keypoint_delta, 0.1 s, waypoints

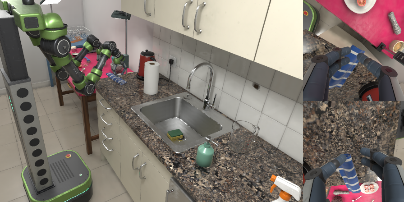R -210 743 1700, 0 100 0, -88 0 -48, 29, tips 0 -24 145, 12 22 146, -12 22 146. L -378 741 1930, 7 98 16, 44 -17 88, 12, tips 0 16 145, 12 -14 147, -12 -14 147. Base. Camera 1774, 2 50 87, 100 -5 0

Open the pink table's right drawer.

R497499503504501502496501498t500500500i500501500m500500500 L497501503503499504499500496t500501500i500501499m500500500 B496529587
